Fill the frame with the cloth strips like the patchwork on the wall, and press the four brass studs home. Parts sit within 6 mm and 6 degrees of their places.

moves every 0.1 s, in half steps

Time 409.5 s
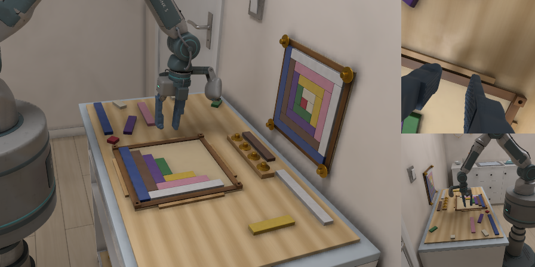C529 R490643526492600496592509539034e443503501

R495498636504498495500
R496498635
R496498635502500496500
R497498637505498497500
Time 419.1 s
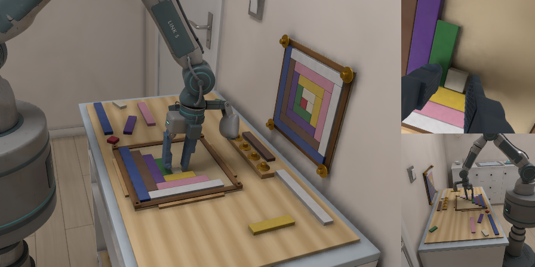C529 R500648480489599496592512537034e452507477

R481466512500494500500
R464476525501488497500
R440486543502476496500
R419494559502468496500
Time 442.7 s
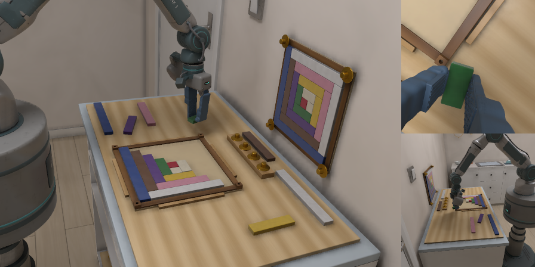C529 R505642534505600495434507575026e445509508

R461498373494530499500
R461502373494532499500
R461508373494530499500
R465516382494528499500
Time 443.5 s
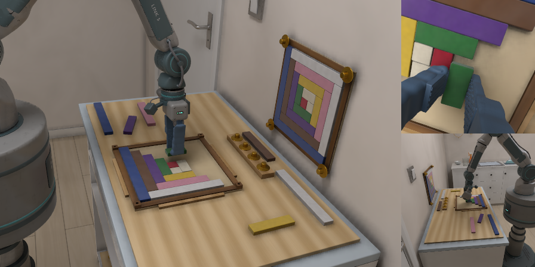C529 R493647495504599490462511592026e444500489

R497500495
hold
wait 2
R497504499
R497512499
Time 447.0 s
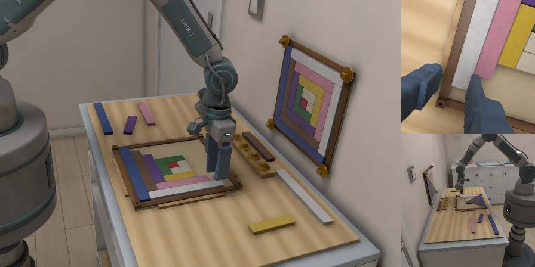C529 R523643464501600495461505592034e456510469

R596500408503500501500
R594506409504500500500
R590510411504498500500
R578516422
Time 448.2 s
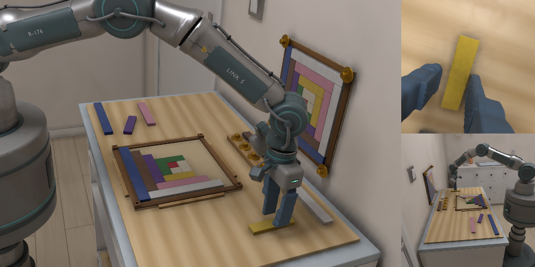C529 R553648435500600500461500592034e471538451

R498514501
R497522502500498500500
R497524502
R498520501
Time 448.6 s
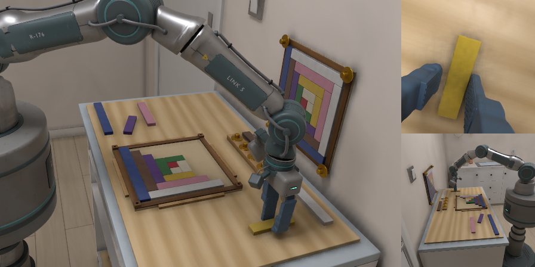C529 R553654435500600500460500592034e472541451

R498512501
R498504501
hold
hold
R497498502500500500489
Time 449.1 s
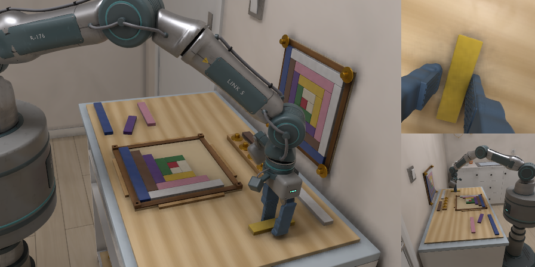C529 R554655435500600500460500592034e472542451

hold
hold
hold
R497496502
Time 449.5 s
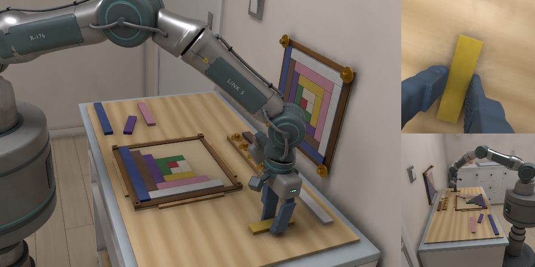C529 R554655435500600500460500592026e472542451

R496490500500500500495
R495476503500504500500
R491456508500508500500
R478446526499522498500
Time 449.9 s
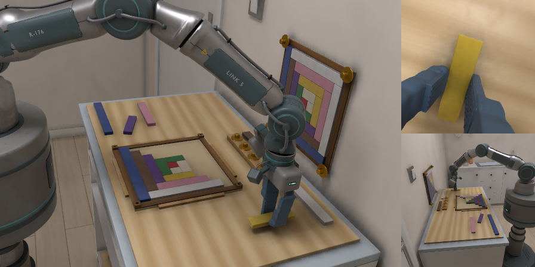C529 R552649436500600500465500594026e471539452

R459450550497542499500
R439464575496562500500
R423480594494580502500
R413492605494592502500
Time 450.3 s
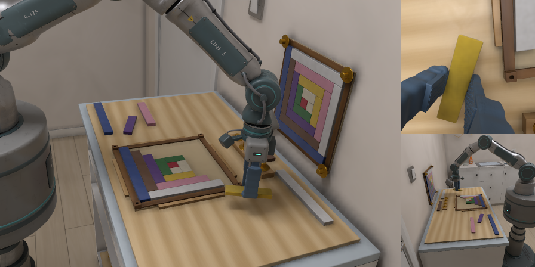C529 R539643453499600496514504599026e464523461

R409496610492596503500
R409500610495596503500
R409506610496594505500
R417510600497588507500
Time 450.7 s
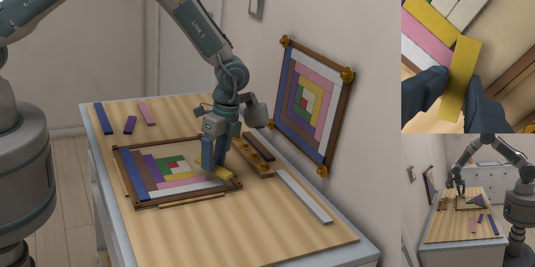C529 R521644476493600493574509567026e458513474

R430514587497576507500
R448514564499554506500
R469508537501532502500
R486502516501514502500
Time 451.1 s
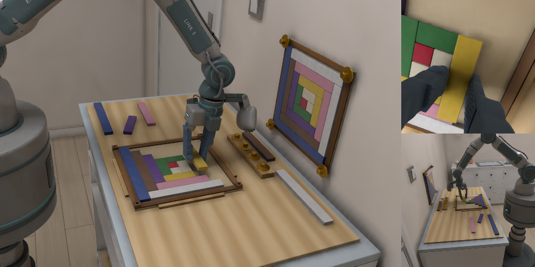C529 R511647487489599495592512538026e456511481

R496498505500504500500
R498498501
hold
hold
hold
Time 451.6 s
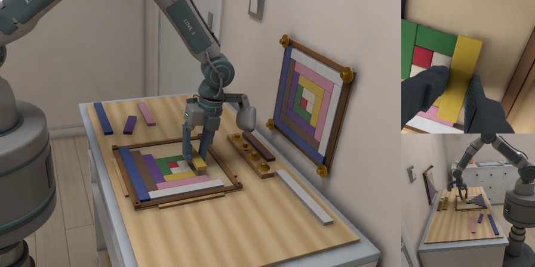C529 R511647488489599495592512537026e456511481

R499504498
R498512497
R496518498
R497518499
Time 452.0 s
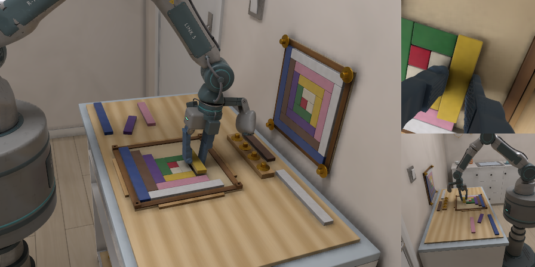C529 R511649487489599495592512537026e457513481

R497514499
R497508499
R496502498
R495498496
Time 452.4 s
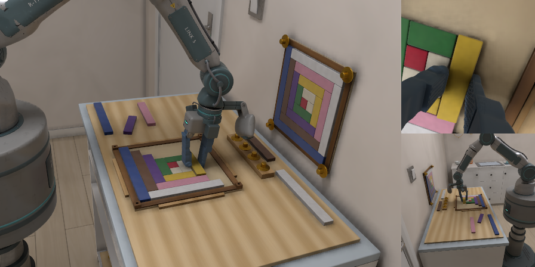C529 R511652487489599495592512537026e458514481

hold
R497498499
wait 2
R497498499500500500510
R497498499500500500508
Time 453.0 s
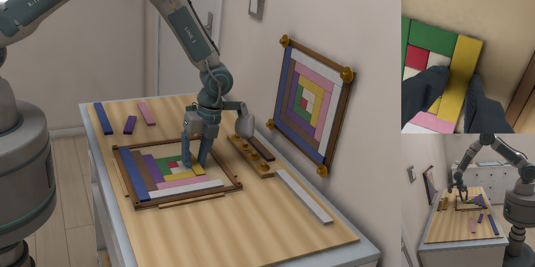C529 R511652486489599495592512537026e458514481

hold
hold
R498496501
R501494502
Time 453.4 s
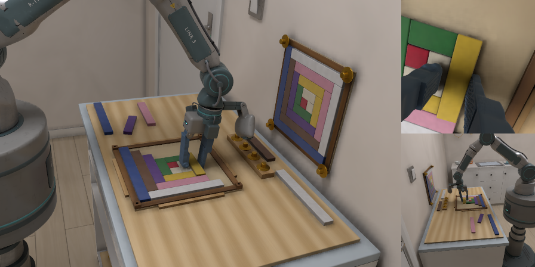C529 R511652486489599495592512537034e458514481

R505492504
R505490504
R501486502
R495472503502496499500
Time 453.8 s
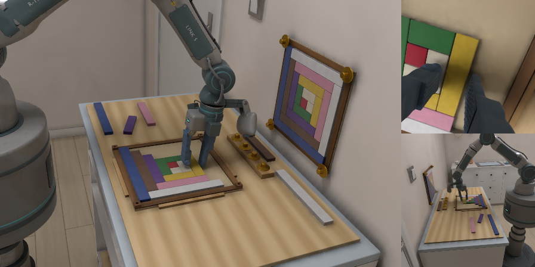C529 R512650487489599495592512538034e458514481

R487460509502488499500
R472460523502466499500
R455470538501444497500
R440484555501424497500
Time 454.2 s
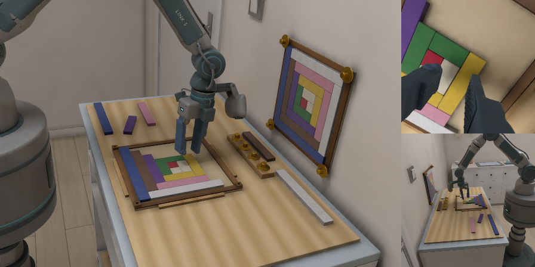C529 R505643493492599493576510564034e452507484

R428494565502410499500
R423498568503402498500
R423498568504402500500
R423496568504402500500
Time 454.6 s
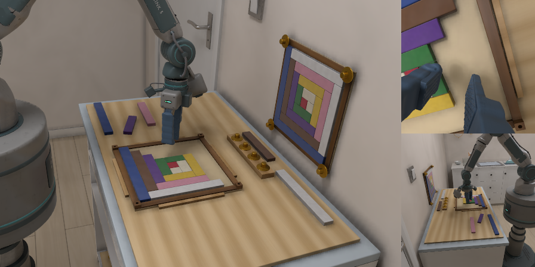C529 R490643507499600492516508598034e442500493

R423498568506402501500
R421498569506400501500
R421498569504400502500
R421498569505402504500
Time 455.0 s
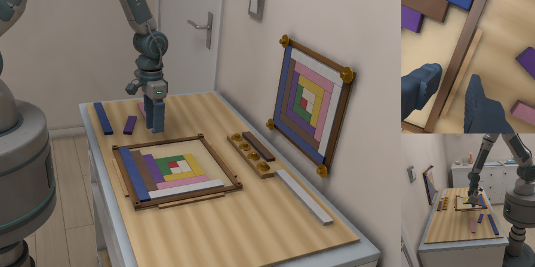C529 R475643520503600495453506588034e433495501

R423500568503402505500
R424506570503402505500
R424512567503406505500
R432518557503418505500
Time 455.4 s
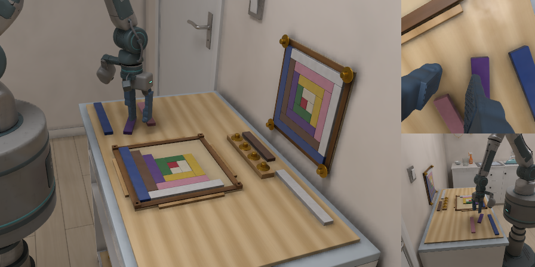C529 R457645537502600499404503527034e425494509

R444520546502432506500
R464514530500456504500
R484508515501478502500
R495502503
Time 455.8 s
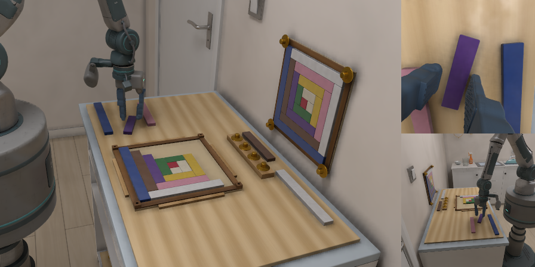C529 R451648542501600499400501499034e423496515

hold
hold
hold
hold
R500498496
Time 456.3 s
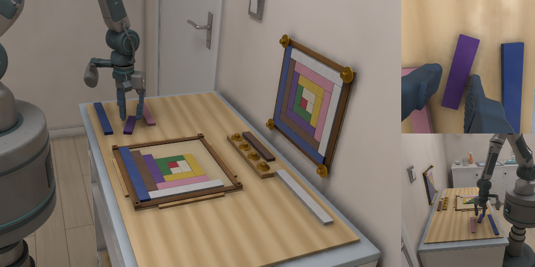C529 R451648542501600500400501500034e423496515

hold
hold
hold
R500506496
R500514496
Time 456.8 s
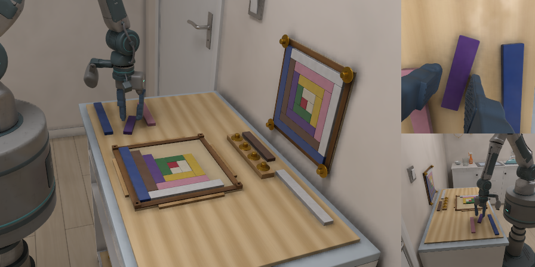C529 R451649542501600500400501500034e424497515

R498522497
R499524498
R499520498
R499512498
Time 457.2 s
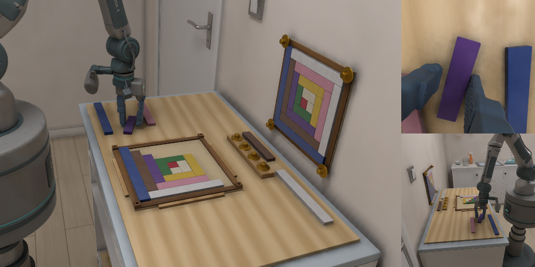C529 R451654542500600499400500500034e427500518

R499504498
R498500497
hold
hold
R499498498501500502489
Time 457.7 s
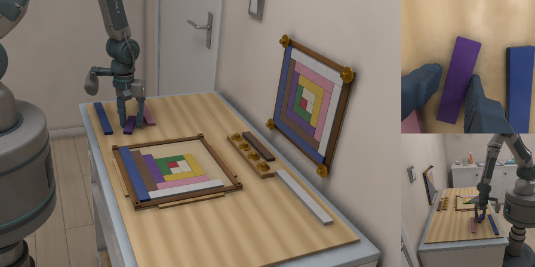C529 R451654542501600500400501500034e427501519

hold
hold
hold
R499498498499500498494
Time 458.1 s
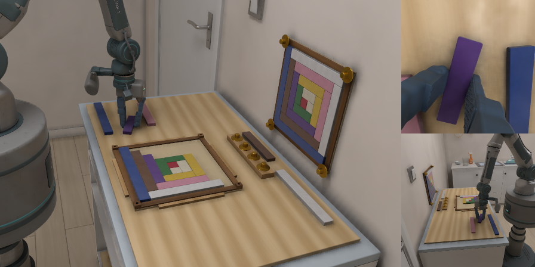C529 R451655542500600500400500500026e427501518

hold
R498496497500500500500
R500490496
R508476490500506500500
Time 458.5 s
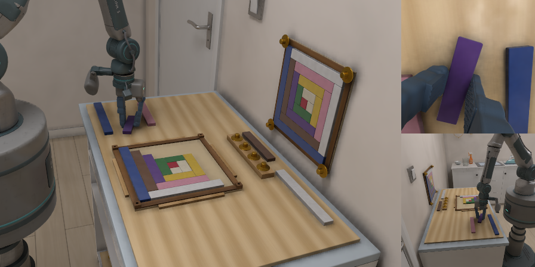C529 R451654542500600500400500500026e427500518

R521460477501518497500
R541452457500536496500
R564454433500554496500
R582468417498568494500
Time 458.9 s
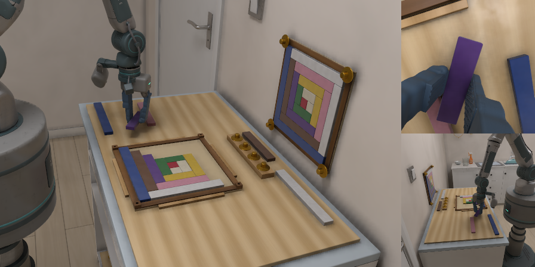C529 R459645533502600499403502524026e427495508

R591484409496576493500
R593496405493580493500
R592504403492580491500
R585510410493574493500
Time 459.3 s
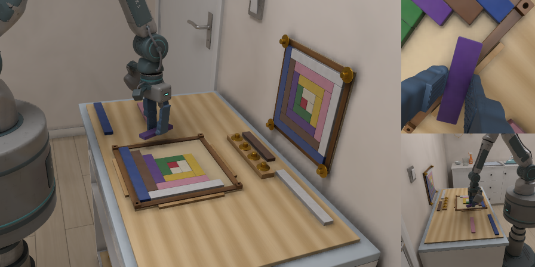C529 R479644514504600494432507573026e435496498

R573512425494564494500
R551512446494546494500
R528508470495526496500
R511502488
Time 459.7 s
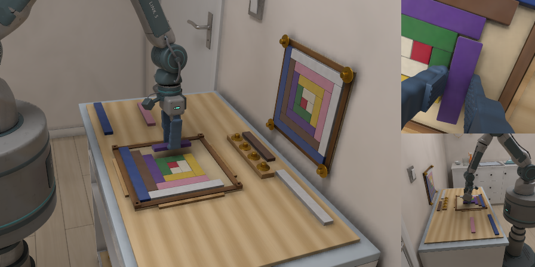C529 R490647502504599489462511592026e442500493

R502498496499504498500
hold
R498500501500500500500
hold
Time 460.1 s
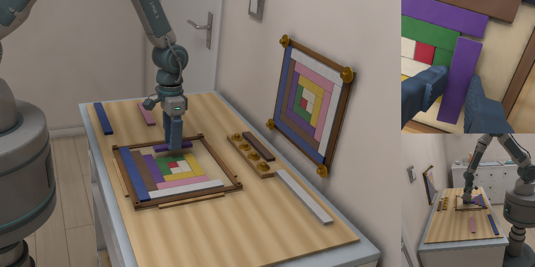C529 R491647501505599489463512592026e443500493

R499498498
hold
R496502498
R494510499
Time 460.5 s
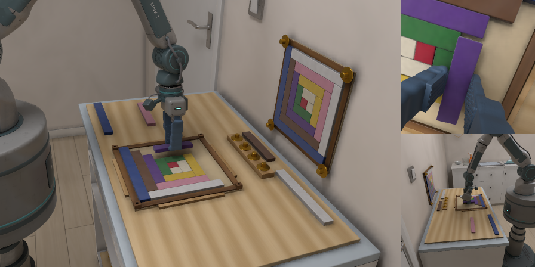C529 R491647501504599489463512592026e443500493

R494516499
R497518499
R499516498
R498510497500500500500
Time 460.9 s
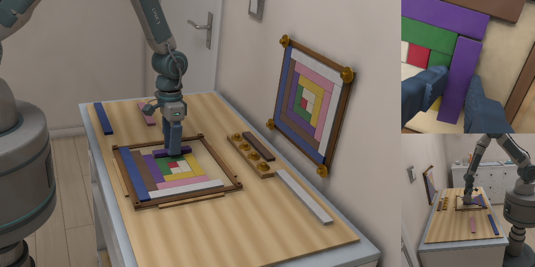C529 R491651501504599489463512592026e445503493

R495504496
R497500495
hold
R498498497
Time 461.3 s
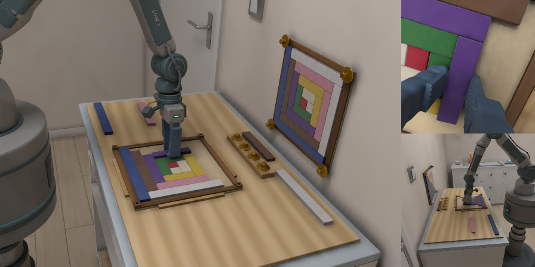C529 R490652500504599489462512592026e446503493

hold
hold
R498498497500500500510
R498498497500500500508
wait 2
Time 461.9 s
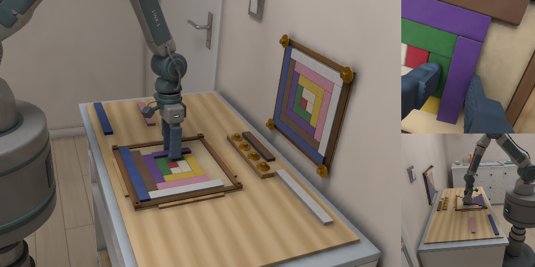C529 R490652500504599489462512592034e446503493

R497498499
R495496503
R496492505
R498488504
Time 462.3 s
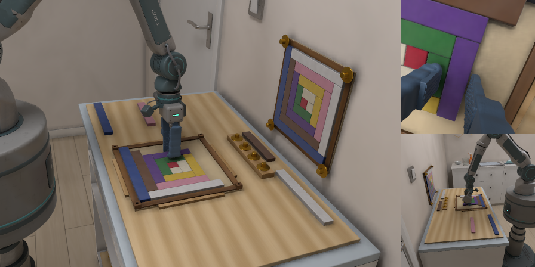C529 R490651501504599489462512592034e445503494

R496480505500504500500
R495468510500508500500
R488464529501522502500
R478470559503542501500
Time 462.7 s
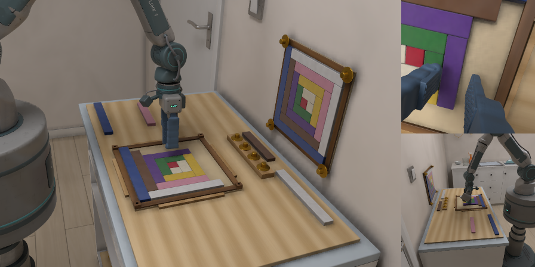C529 R488645506502599489474511596034e442500494

R467482590504564500500
R457490615507582500500
R453496627507592500500
R452498633509594499500
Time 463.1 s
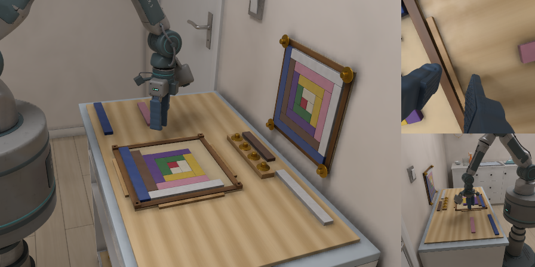C529 R481644526498600492525508596034e437500505

R453502634508596497500
R452506633507596496500
R457512622507588496500
R464514604507574496500
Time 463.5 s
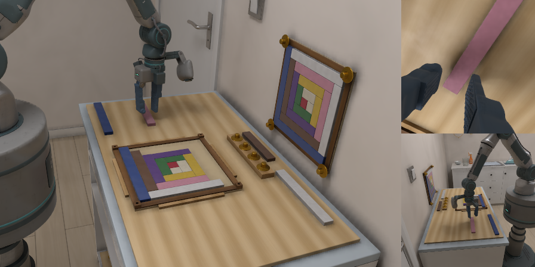C529 R471646557498600498584503553034e431504518

R475514573505554497500
R485508540503532498500
R494504516503514498500
hold
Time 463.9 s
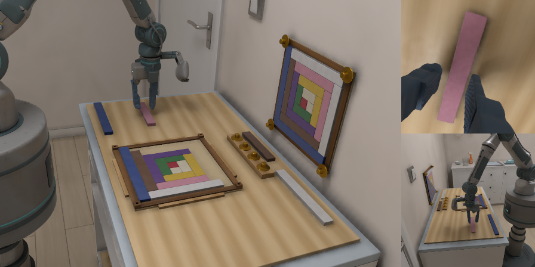C529 R468648565500600499594501535034e429506524

hold
hold
R499506498
R499516498
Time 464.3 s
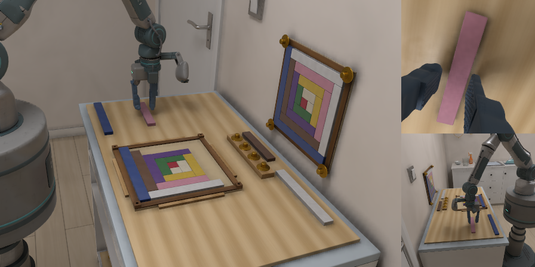C529 R468649565500600500594500535034e430507524

R499524498
R499524498
R499520498
R499512498
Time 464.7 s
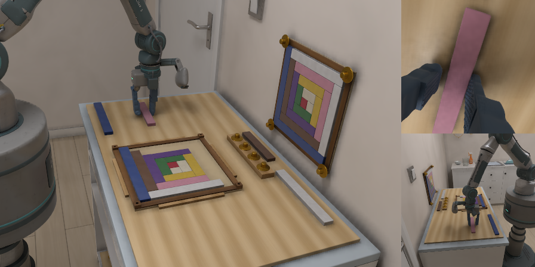C529 R468654565500600500594500535034e432510527

R499506498
hold
hold
R499500498500502500488
hold
